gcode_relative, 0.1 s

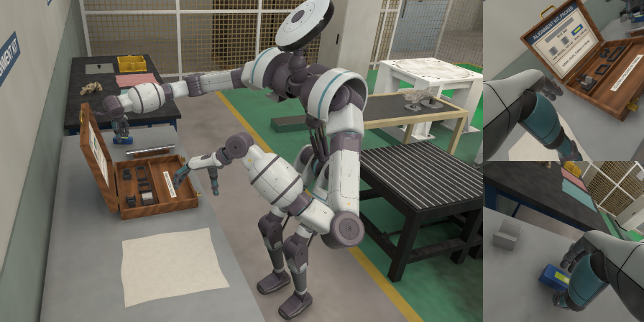R 608 -776 37, -1 0 -100, -58 -82 0, 52, tips 21 22 153, 29 94 155, 6 95 155. L 595 46 176, 14 -10 -98, -76 63 -17, 119, tips 22 14 152, 30 -130 154, 6 -130 154. Base. Camera 1146 1071 950, -51 -70 -49, -82 57 4

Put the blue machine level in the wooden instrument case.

T1 G91 G1 X0.0 Y0.0 Z0.0 A0.0 B0.0 C0.0 S51.8
T1 M100 (thumb) 0.0 1.3 0.0
T1 M100 (index) 0.5 -1.0 0.0
T1 M100 (middle) 0.0 -1.0 0.0
